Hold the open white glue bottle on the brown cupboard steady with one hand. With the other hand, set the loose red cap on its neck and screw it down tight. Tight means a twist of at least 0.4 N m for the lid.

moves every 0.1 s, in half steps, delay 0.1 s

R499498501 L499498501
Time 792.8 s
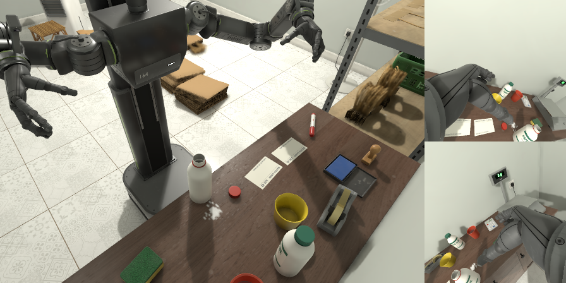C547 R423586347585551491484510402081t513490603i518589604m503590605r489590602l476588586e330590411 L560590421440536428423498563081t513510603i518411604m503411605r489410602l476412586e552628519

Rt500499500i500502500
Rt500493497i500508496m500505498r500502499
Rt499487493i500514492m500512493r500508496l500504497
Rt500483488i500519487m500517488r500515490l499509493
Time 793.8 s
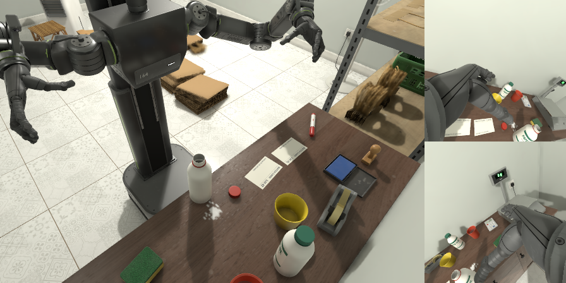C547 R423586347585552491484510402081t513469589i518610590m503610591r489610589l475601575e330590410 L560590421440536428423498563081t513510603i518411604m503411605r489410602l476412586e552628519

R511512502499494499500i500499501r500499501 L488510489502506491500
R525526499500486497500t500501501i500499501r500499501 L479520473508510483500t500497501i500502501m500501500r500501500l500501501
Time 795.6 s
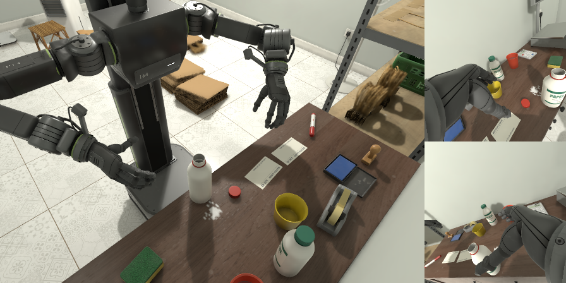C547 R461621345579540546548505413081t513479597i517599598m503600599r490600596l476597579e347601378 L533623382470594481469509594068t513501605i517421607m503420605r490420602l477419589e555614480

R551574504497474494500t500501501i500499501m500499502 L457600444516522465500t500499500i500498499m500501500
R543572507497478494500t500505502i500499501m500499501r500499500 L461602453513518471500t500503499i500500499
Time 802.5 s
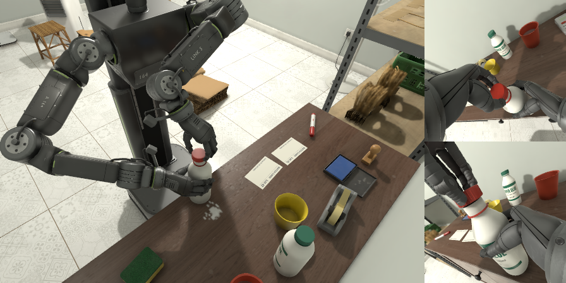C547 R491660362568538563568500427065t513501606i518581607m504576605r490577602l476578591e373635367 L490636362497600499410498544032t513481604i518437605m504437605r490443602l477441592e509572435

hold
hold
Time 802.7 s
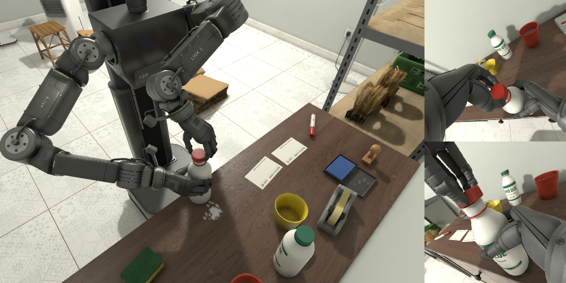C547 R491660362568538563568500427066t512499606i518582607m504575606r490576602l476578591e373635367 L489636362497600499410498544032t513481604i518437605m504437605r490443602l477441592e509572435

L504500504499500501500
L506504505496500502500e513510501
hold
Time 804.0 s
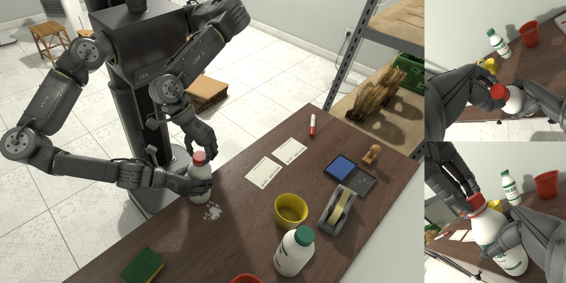C547 R491660362568538563568500427066t513500606i517582606m503575606r490576602l476578591e373635367 L490639362497600497410499544032t513482604i518438605m504438605r490443602l477441592e511574435

hold
hold
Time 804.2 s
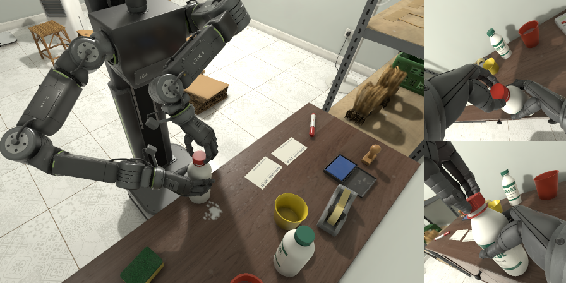C547 R491660362568538563568500427066t513500606i517582606m503575606r490576602l476578591e373635367 L490639362497600497410499544032t513482604i519438605m504438605r490443602l477441592e511574435

hold
hold
L502500504500526500500e531518507
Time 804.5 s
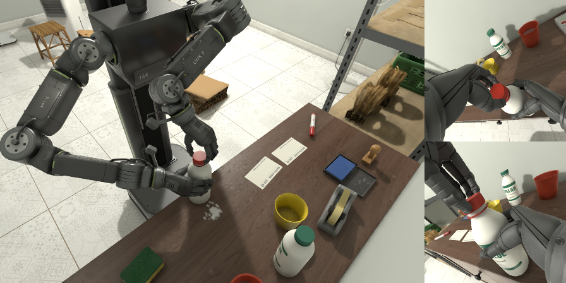C547 R491660362568538563568500427066t513500606i517582606m503575606r490576602l476578591e373635367 L490639362497600497410499544032t513482604i519438605m504438605r490443602l477441592e511574435

L500500506500554500500e564536519
L502500504499590499500
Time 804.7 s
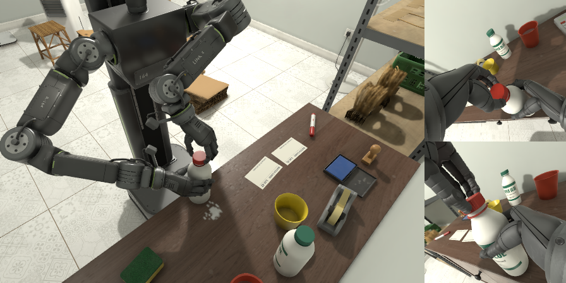C547 R491660362568538563568500427066t513500606i517582606m503575606r490576602l476578591e373635367 L490639362497600497412499547032t514482604i519438605m504438605r490443602l477441592e512574436

L502500504496614499500
L500500506494630497500e591526557
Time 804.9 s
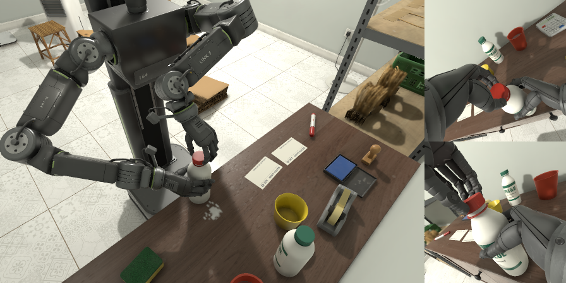C547 R491660362568538563568500427066t513500606i517582606m503575606r490576602l476578591e373635367 L490639362497600498420499560031t514482604i518438605m504438605r490443602l477441592e519578438

L499500507494634497500
R502498504 L502500507494634497500e566532547
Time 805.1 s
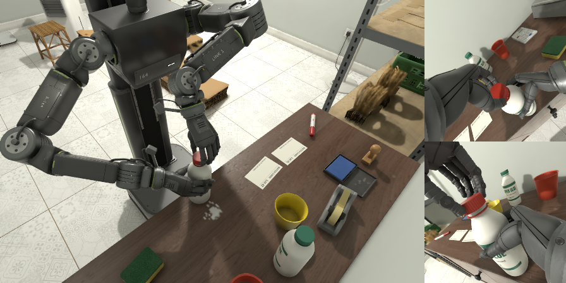C547 R491660362568538563568500427066t513500606i517582606m503575606r490576602l476578591e373635367 L490639362497600498454500589031t515482604i518438605m504438605r490443602l477441592e527580443

L503500506494632497500
L503500503494632497500
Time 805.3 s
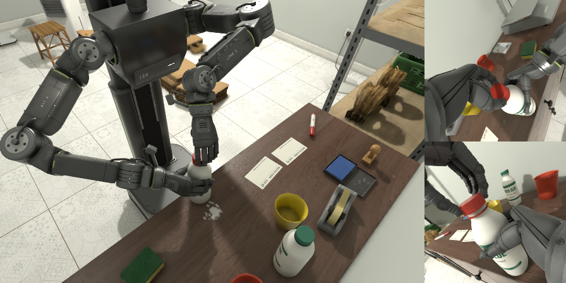C547 R491660362568538563568500427066t512500606i517582606m503575606r490576602l476578591e373635367 L490639362497600498493502600031t515482604i518438605m504438605r490443602l477441592e534582448

Ri499491501 L504500501494630497500
L504500501496632499500
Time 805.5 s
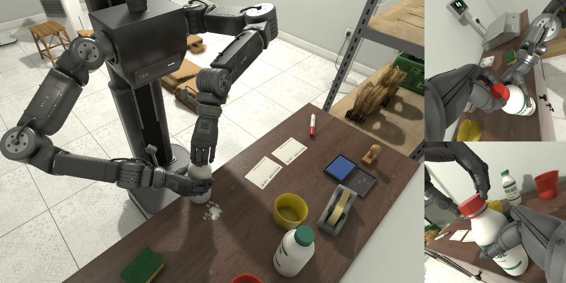C547 R491660362568538563568500427066t512500606i518582606m503575606r490576602l476578591e373635367 L490639362498600498532503595031t515482604i518438605m504438605r490443602l477441592e537587450

L503500503496632499500
L500500503496612502500t500470489m501510497
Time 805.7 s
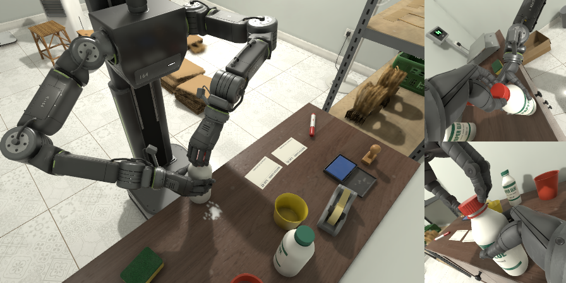C547 R491660362568538563568500427067t512500606i517583606m503575606r490576602l476578591e373635367 L491639362499600498565503576031t515482604i518437605m504438605r490443602l477441592e537596448

Re503504500 L499500504497584503500t499475492i498516497m501509498e447518454
L499500504499552501500t499489498i499507499m500504499
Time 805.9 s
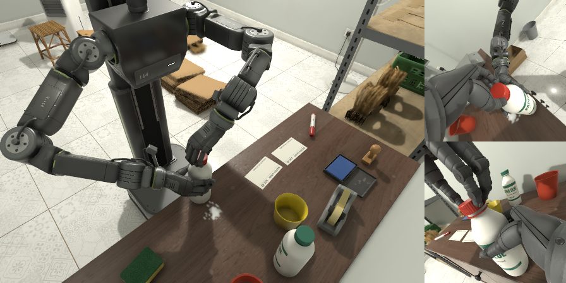C547 R491660362568538563568500427067t513500606i517583606m503575606r490576602l476578591e373635367 L491639362498600497588504547031t516482604i518437605m504438605r490443602l477441592e533602443

L499500504499532499500t501500500i501500500m500501500
L500500503t501501500i501499500m500499500r500499500l500499500e481492482
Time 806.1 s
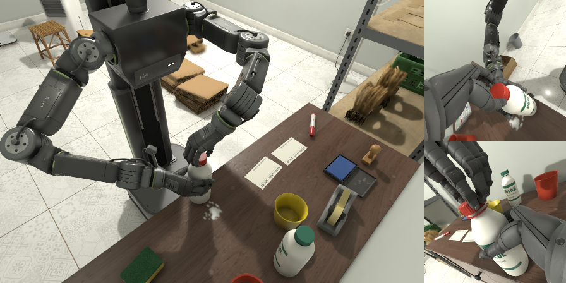C547 R491660362568538563568500427067t512500606i517583606m503575606r490576602l476578591e373635367 L491639362496600497595505530032t515482604i518437605m503437605r490443602l477441592e530602440

L500500503501508499500t500501500i500498500m500498500r500497500l500497500e485490489
Lt499502500i500498500m500497500r500496500l500496500
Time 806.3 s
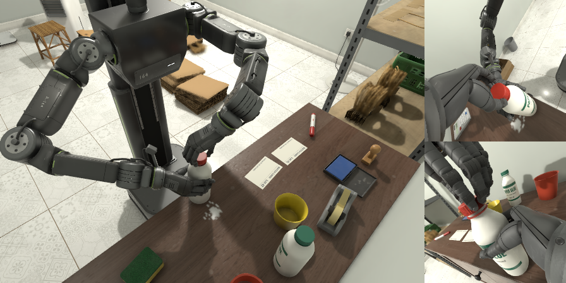C547 R491660362568538563568500427067t512500606i517583606m503575606r490576602l476578591e373635367 L491639362496600497597505524035t516484604i519436605m503437605r490443602l477441592e528601439

L500500503500500500500t499505500i500496500m500496500r500494500l500494500
L500498503500480500500t498510500i500492500m500491500r500488500l500490500
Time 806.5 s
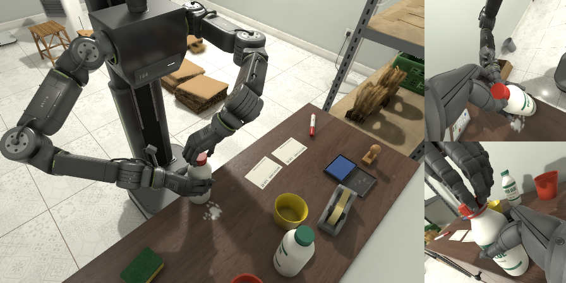C547 R491660362568538563568500427067t512500606i517583606m503575606r490576602l476578591e373635367 L491639362496600497597504523036t516484604i519435605m503436605r490442602l477440592e527600439

Rt500528500i500491502r500494501 L500498503500454500500t498507500i499494500m500494500
L500498506501418501500t498504500i499498500m500498500
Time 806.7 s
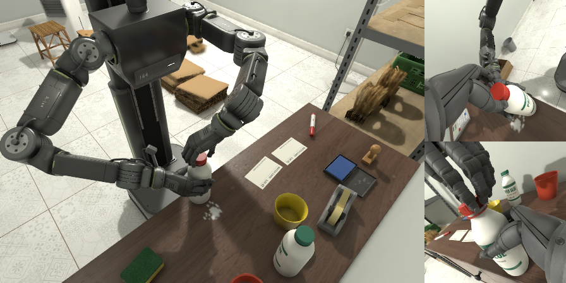C547 R491660362568538563568500427067t512500606i517583606m503575606r490576602l476578591e373635367 L491639362496600497597504523041t515487604i519432605m503433605r490438602l477436592e528600439

Rr500493500 L497498506503390503500i499501500l500497499e553446554
L497498506503376506500t499500500m500501500
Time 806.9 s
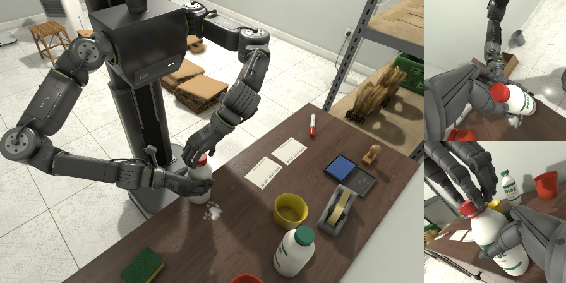C547 R491660362568538563568500427066t512500606i517582606m503575606r490576603l476578591e373635367 L491639362497600497592504538051t514492604i518428605m503428605r490430602l477430592e532599443

L495496506502374507500i500501500
L493496505502376507500l500499500e468372511
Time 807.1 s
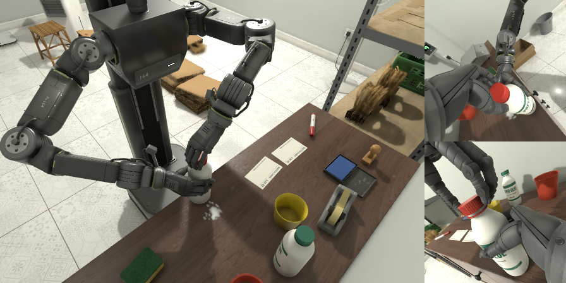C547 R491660362568538563568500427066t513500606i517582606m503575606r490576603l476578591e373635367 L491640362498600498567503574051t513492604i518429605m503429605r490429602l477428592e536592448

L494496503502378507500e443384494
L497496500503374506500
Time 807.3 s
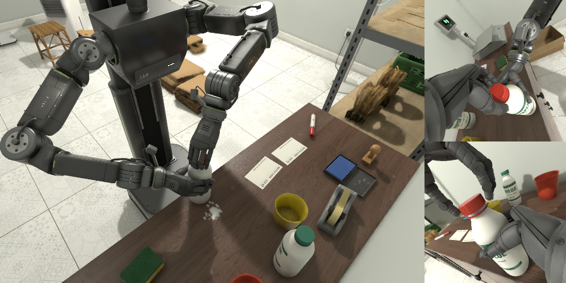C547 R491660362568538563568500427066t513500606i517582606m503575606r490576602l476578591e373635367 L491640362498600498544503590050t513492604i518429605m503429605r490429602l477427591e535581449

L500498500503370506500
L500496497503364503500e427490449
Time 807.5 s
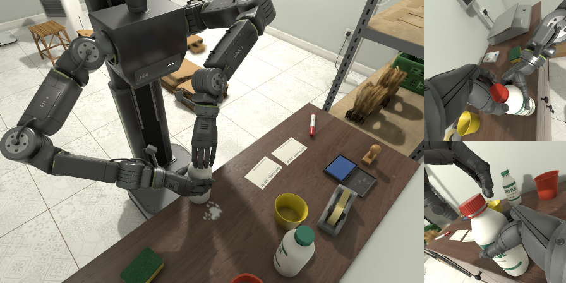C547 R491660362568538563568500427066t513500606i517582606m503575606r490576602l476578591e373635367 L490640362497600498500502600050t513492604i518429605m503429605r490429602l477427592e529572448

L500496497501362501500e440538439
L501498499503366503500e441558434
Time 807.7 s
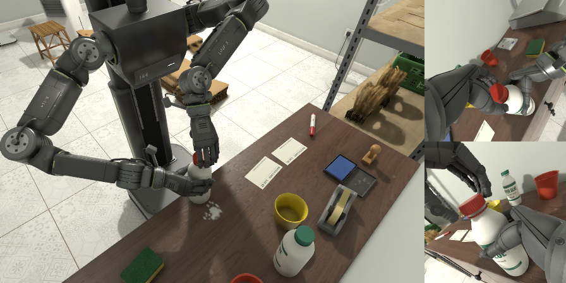C547 R491660362568538563568500427066t513500606i517582606m503575606r490576602l476578591e373635367 L490640362496600498471501596050t513492604i518429605m503429605r490429602l477427592e523569444

L500500503503378503500e417526442
L499500504506398503500t500495500i500505500m500505500r500505500l500506500e398488457
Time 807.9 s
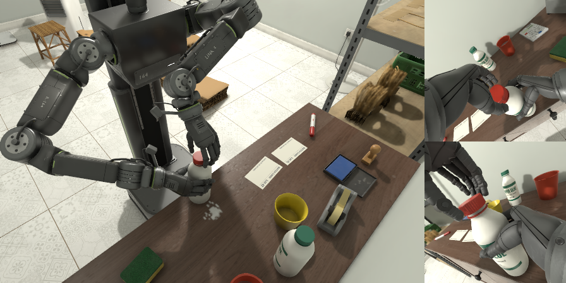C547 R491660362568538563568500427066t513500606i517582606m503575606r490576602l476578591e373635367 L490639361496600497435500576050t513492604i518429605m503429605r490429602l477427592e518574439

L497498506504422501500e400474470
L497496503501448501500t500495500i500505500m500505500r500505500l500505500e423480480
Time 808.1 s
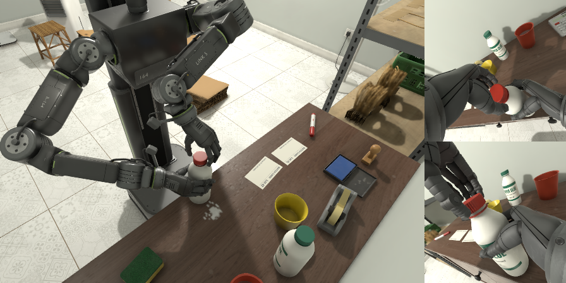C547 R491660362568538563568500427066t513500606i517582606m503575606r490576602l476578591e373635367 L491640361496600497413498549050t513492604i518429605m503430605r490429602l477427592e510574435

Lt499496500i500505500m500505500r500505500l500505500
L502498504500490500500t499496500i500505500m500505500r500505500l500505500
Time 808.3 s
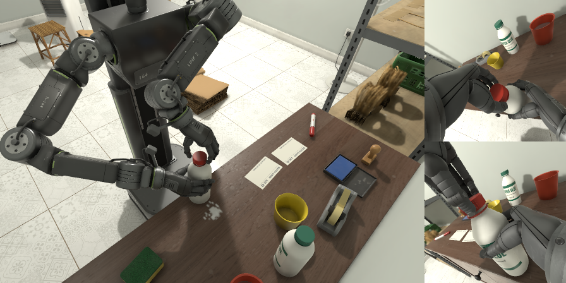C547 R491660362568538563568500427066t513500606i517582606m503575606r490576602l476578591e373635367 L490639361496600497403497525041t513488605i518434605m503434605r490434602l477433592e503571433

L502500504t500496500i500505500m500502500r500505500l500505500
Lt500496500i500501500m500499500r500505500l500505500
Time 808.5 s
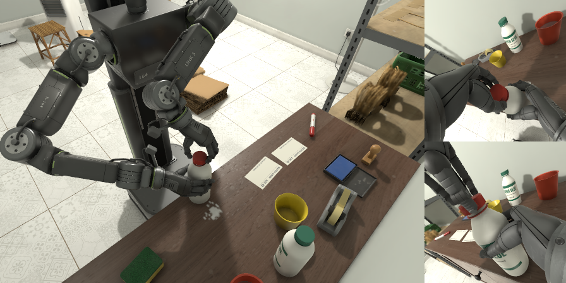C547 R491660362568538563568500427066t513500606i517582606m503575606r490576602l476578591e373635367 L490639361497600497402497521037t513486605i518437606m503436605r490437602l477436592e501571433

Li500503499m500502499r500505500l500504500
Rt498527500m500490500r500492500 Lt501484496i500509498m500506498
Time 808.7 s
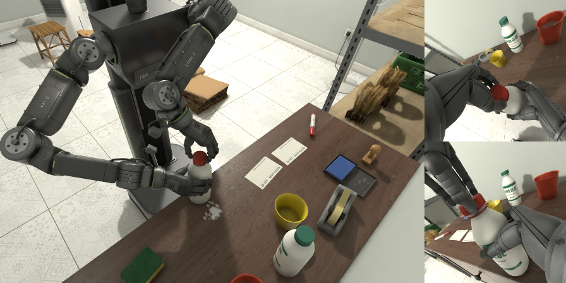C547 R491660362568538563568500427066t513500606i517582606m503575606r490576602l476578591e373635367 L490639361497600497402497521035t512485605i518438606m503436606r490439602l477438592e501571433

Lt503473491i499516496m500510497
Lt503469489i499518495m501511497
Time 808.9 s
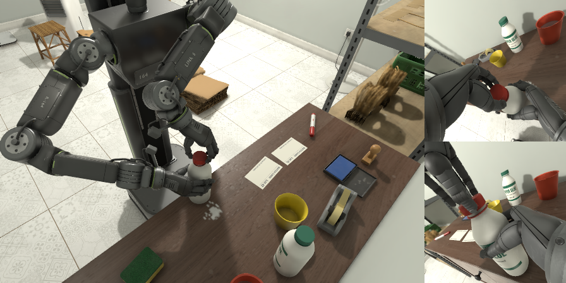C547 R491660362568538563568500427066t513500606i517582606m503575606r490576602l476578591e373635367 L490639361497600497402497521035t512484605i518438605m503436605r490442602l477441592e501571433

Li499519495m501512497l500501500
L499498504500510500500t504463484i499524493m501515496r500502500
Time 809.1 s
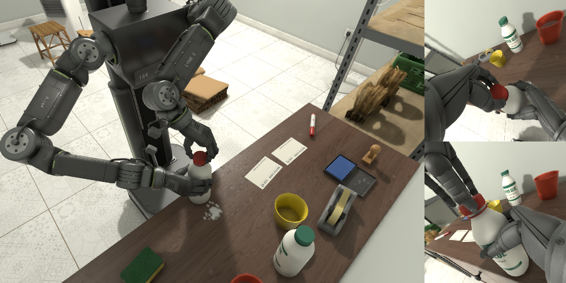C547 R491660362568538563568500427066t512500606i517582606m503575606r489576602l476578591e373635367 L490639361497600497402497521032t513482604i518438605m503437605r490443602l477441592e501571433

L499498504499534499500t504462482i499525492l500501500e540508510
L500500506499566499500t504460481i499527491m501517495r500503500l500502500e582522521
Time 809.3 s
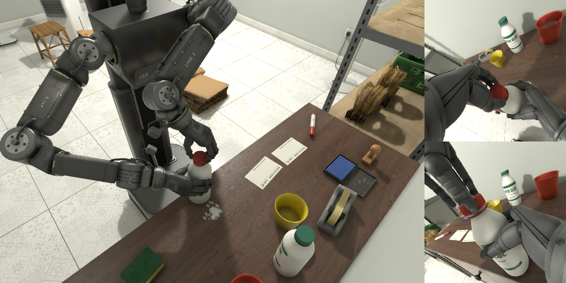C547 R491660362568538563568500427066t512500606i517582606m503575607r489576602l476578591e373635367 L490639361497600497402497522031t513481604i518438605m503437605r490443602l477442592e501571433

L500500506497600497500l500502500e623548535
L500500506496622499500e636560547
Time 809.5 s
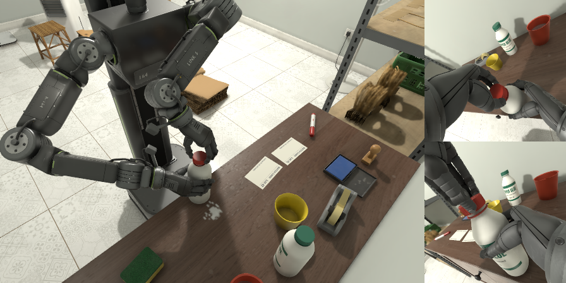C547 R491660362568538563568500427066t512500606i517582606m503575607r489576602l476578591e373635367 L490639361497600498407498537031t514481604i518438605m503437605r490444602l477442592e506572435

L500500506494632497500
L500500506494636497500r500506498
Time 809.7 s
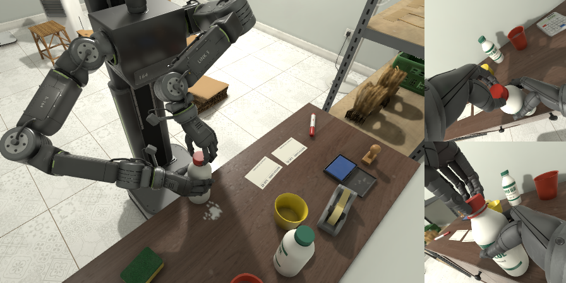C547 R491660362568538563568500427066t512500606i517582606m503575607r489576602l476578591e373635367 L490639362497600498425499567031t514481604i518439605m504437605r490445602l477444592e518576438

L500500508494638497500
L502500507494638497500
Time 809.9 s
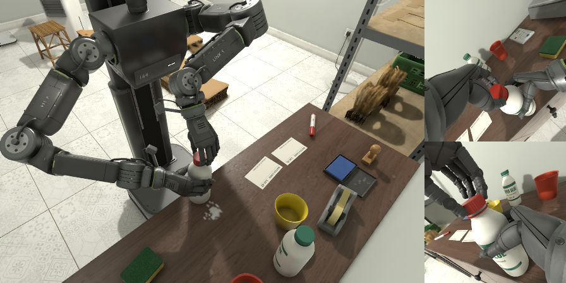C547 R491660362568538563568500427066t512500606i517582606m503575607r489576602l476578591e373635367 L490640362497600498458500591031t514481604i518439605m504437605r490445602l477444592e528580443

L503500506494636497500
L504500504493628499500
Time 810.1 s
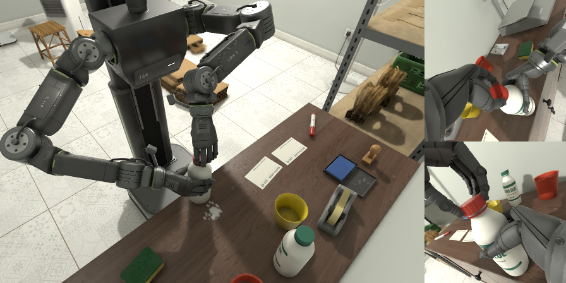C547 R491660362568538563568500427066t512500606i517582606m503575607r489576602l476578591e373635367 L490640362497600499487501599031t514481604i518439605m504438605r489447602l477444592e534584448

L503498503493612499500
L503498503494592500500
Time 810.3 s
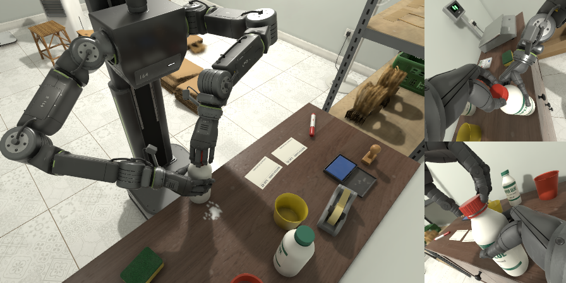C547 R491660362568538563568500427066t512500606i517582606m503575607r489576602l476578591e373635367 L490640362498600499527502596031t514482604i518439605m504438605r489447602l477444592e538590449

L502498504497570500500e488544483
L500498503497556500500t501459480r501502500
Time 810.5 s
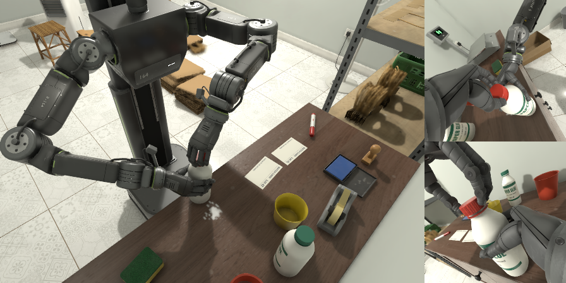C547 R491660362568538563568500427066t513500606i517582606m503575607r489576602l476578591e373635367 L490640362497600497562504579031t515482604i518439605m504438605r489447602l477444592e538597449

L500498503497550500500
L500500503499546499500t497460480r500499500
